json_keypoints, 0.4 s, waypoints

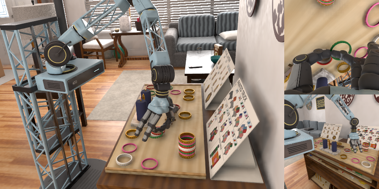R 639 -58 66, -5 -11 -99, -50 -86 12, 0, tips 0 -13 158, 30 113 166, 0 7 159, -30 113 166. Base. Camera 1044 -1046 723, -41 82 -40, 91 41 -7
{"arm": {"points": [644.7, -45.0, 185.6, 643.7, -49.3, 65.3, 633.7, -66.5, 67.6], "thumb": [0.0, -13.4, 157.5], "index": [30.3, 113.1, 166.2], "middle": [0.0, 7.1, 159.5], "ring": [-30.3, 112.9, 166.2]}, "base": [0.0, 0.0, 0.000]}

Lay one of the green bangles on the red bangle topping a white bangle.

{"arm": {"points": [629.8, 20.3, 186.5, 628.4, 16.2, 66.2, 617.9, -1.5, 68.7], "thumb": [0.0, -6.3, 153.7], "index": [30.3, 108.2, 169.3], "middle": [0.0, -3.0, 153.7], "ring": [-30.3, 107.7, 169.1]}, "base": [-0.3, 0.0, 0.000]}
